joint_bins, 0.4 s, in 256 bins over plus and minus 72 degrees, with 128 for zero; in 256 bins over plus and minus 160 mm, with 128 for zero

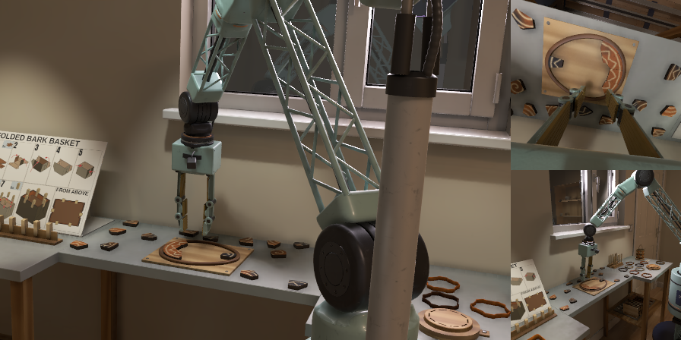R joints 45 37 102 -3 36 -137, 583 -575 77, 4 -9 -100, 100 8 3, 54. Torso joints 17. Base. Camera -64 946 586, 29 -93 -21, -95 -31 5

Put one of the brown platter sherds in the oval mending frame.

139 126 139 114 105 112 78 128 128 128 128
